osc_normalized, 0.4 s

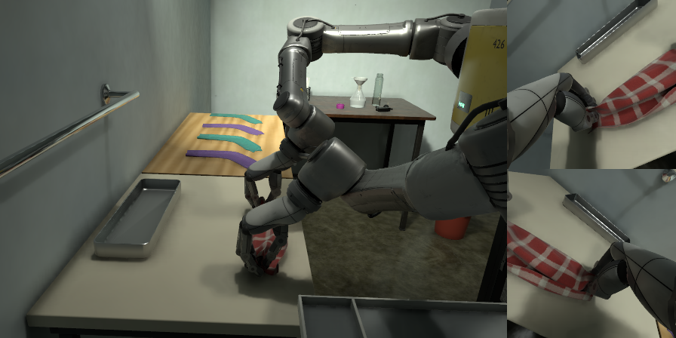R 578 -9 17, 2 0 -100, 100 2 2, 0, tips 17 39 135, 22 54 136, 6 51 136, -11 52 132. L 573 215 17, 2 1 -100, -100 -3 -2, 0, tips 18 -44 132, 25 -60 135, 7 -59 135, -12 -54 132. Base. Camera 578 839 438, 2 -94 -35, -100 -3 3

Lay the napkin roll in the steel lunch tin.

[0.057, -0.015, 0.186, 0.002, -0.005, 0.001, 1.00, 0.000, 0.000, 0.000, 0.000, 0.000, 0.000, 0.000, 0.000, 0.000, 0.000, 0.000, 0.000, 0.055, -0.017, 0.186, 0.000, 0.000, 0.000, 1.00, 0.000, 0.000, 0.000, 0.000, 0.000, 0.000, 0.000, 0.000, 0.000, 0.000, 0.006, 0.000, 0.000, 0.000, 0.000]
